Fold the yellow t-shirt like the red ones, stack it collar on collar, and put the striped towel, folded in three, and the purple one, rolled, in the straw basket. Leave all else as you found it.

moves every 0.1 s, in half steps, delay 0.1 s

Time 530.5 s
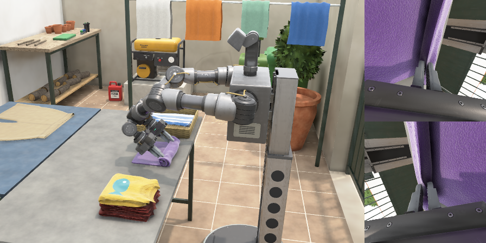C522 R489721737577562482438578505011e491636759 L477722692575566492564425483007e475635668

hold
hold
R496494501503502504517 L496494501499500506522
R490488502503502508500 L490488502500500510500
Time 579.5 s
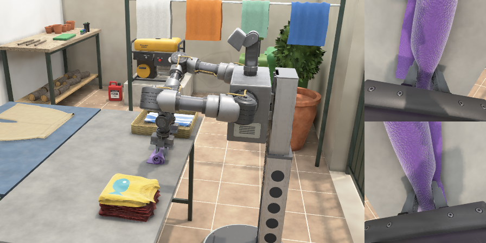C522 R480727740489599497402490518027e497625793 L474727700491599507598510483027e469628643

R500476500500496500500 L498476500500496500500
R502462500500496500500 L498464500500494500500
R502448500 L500450500
R504442497500500498500 L500444498500500498500
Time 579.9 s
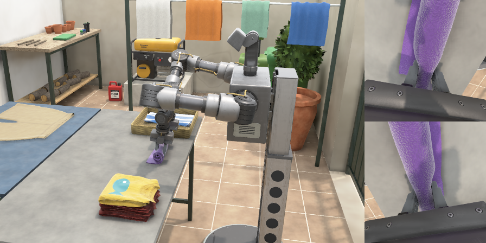C522 R480720740489599496402490515026e498619794 L474720700491599507599510486026e470623642

R501438496499502496500 L497440496499504496500
R503440491499504496500 L495440493499506496500
R504450487499510496500e508456490 L494448489499510496500
R507458481499514496500e505462483 L491458483497514496500
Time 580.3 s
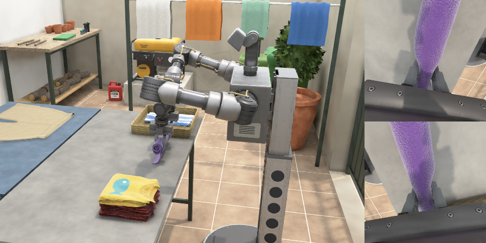C522 R481708739492600496402492519026e500611794 L473708698494600507598508482026e471615638

R508464466499518496500e497476472 L485464472497518496500
R512468453500520498500e493482461 L481468461500520498500
R513474445500522498500e492482453 L480472455500522498500e508474450
R514474441500522498500 L480474453500522498500e510474452
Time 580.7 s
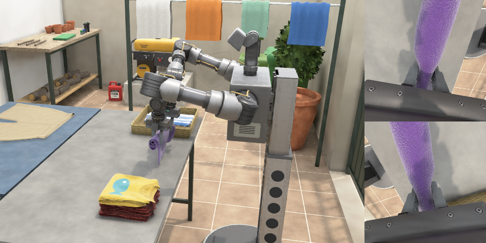C522 R483701730493600497406494532026e499606786 L470701691496600507595505468026e473609630

R512470443499522496500 L480470457500522498500
R511468447498520498500 L483470460498522498500
R512468449498520498500 L485468462498520498500
R512470451500520498500 L486468464498520498500
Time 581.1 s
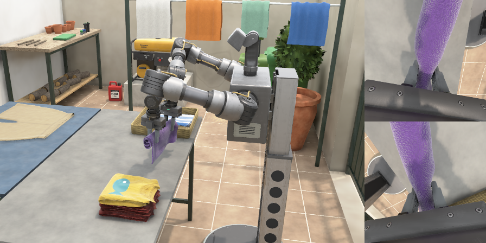C522 R485695719494600497411496546026e499602776 L466695682499600506589504454026e475605621

R510474450500520498500 L485474462500520498500
R509480446498520498500 L483480462500520498500
R509490446498520498500 L483490462498520498500
R507496446497520496500 L484496464498522498500
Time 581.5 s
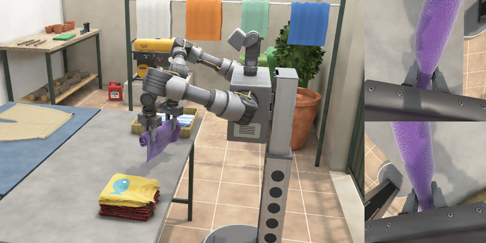C522 R487691708495600497419497559026e498600767 L463691675501600506581502441026e477602614

R509500446497522496500 L484498464498522498500
R509500444498522498500e499502447 L486498464498520498500
R507500448500518500500 L488500466498518498500
R507498456500516500500 L491500469500516498500
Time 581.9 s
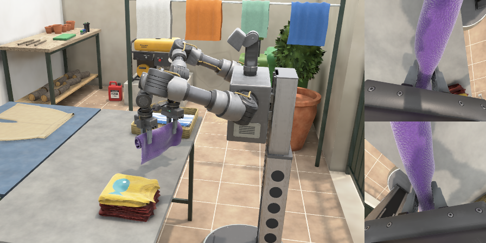C522 R488691696496600497429499570026e498601756 L460691667503600504571501430026e478602610

R505498469498512498500 L493500481500512500500
R501500484 L494500489498508500500
R501500494
R500500498500502500500
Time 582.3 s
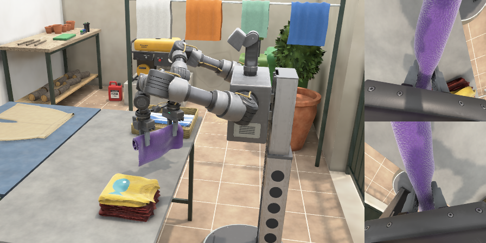C522 R489691692496600496433500574026e498602752 L458691664504600503567500425026e479602608

hold
hold
hold
hold
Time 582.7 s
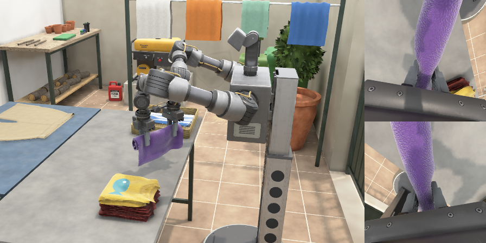C522 R489691691496600497433500574026e498602752 L458691664504600503567500426026e479602608

hold
hold
hold
B502500495
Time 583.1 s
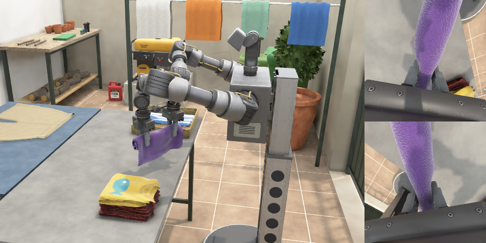C522 R489691692496600497433500574026e498602752 L458691664504600503567500426026e479602608

B504500485
R500500502 B508500474
R499500504 L499500504 B511500463
B514499453
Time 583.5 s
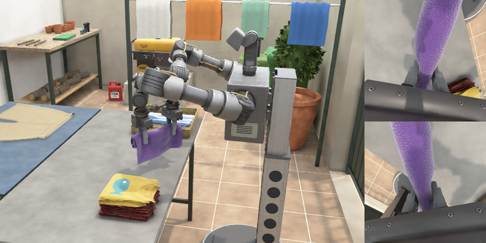C522 R486691699496600497438500578026e499602758 L454691673504600503562500421026e470602616

R499500504 L499500504 B517499443
B519499436
B521499432
B523498425
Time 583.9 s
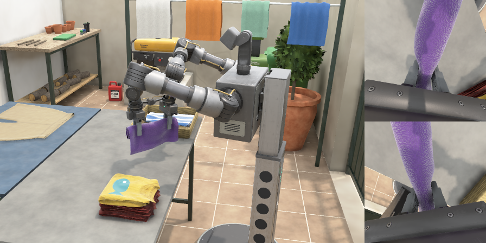C522 R481691720496600498453500588026e504602776 L445691701504600502547500412026e451602641

B524498421
L499500503 B525498417
L500500504 B525498419
B525498418
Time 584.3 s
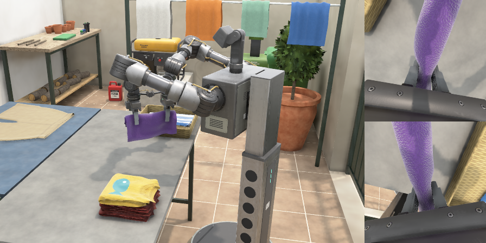C522 R480691748495600499475500597026e516602797 L441691738505600501525500403025e433602679

B494500521
L500498497
R505496482
hold
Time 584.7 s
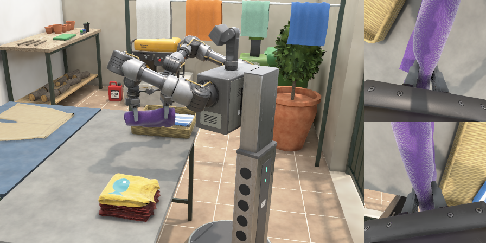C522 R478691747496600497472502596026e514601794 L438691735505600500528498404025e434601672

L518494480
R513496525
L500508549
hold
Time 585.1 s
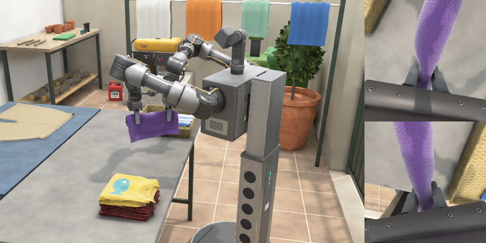C522 R482690742495600499471500596026e516602796 L442690731504600502529500404025e437601674

hold
hold
R499496471 L501498470 B499500501
hold
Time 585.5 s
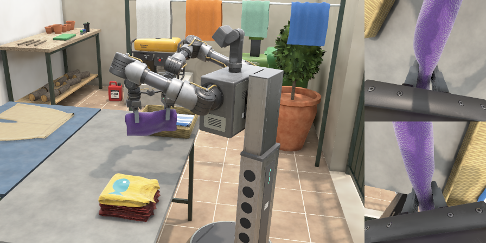C522 R480690742495600499472500596026e514602794 L441691731505600502528500404025e435602673

hold
hold
hold
hold
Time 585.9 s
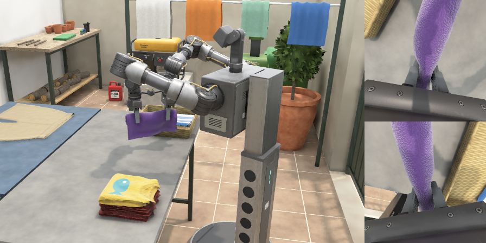C522 R481691746495600498472501596026e515602795 L442691735505600501528499404025e435602674

hold
hold
hold
hold
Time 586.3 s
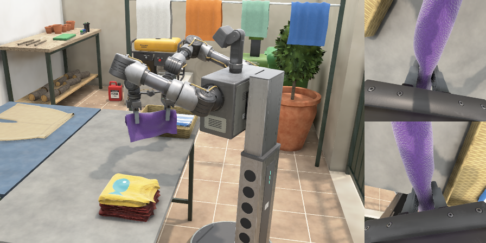C522 R481691745495600498472500596026e515602795 L442691733505600501528500404025e435602674

hold
hold
hold
hold
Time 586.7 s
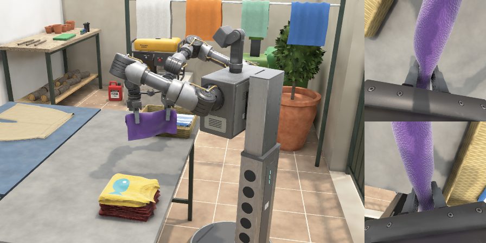C522 R480691744495600499472500596026e515602795 L441691733505600501528500404025e435602674

hold
hold
R502500499500502500497 L500500500500500500497
hold
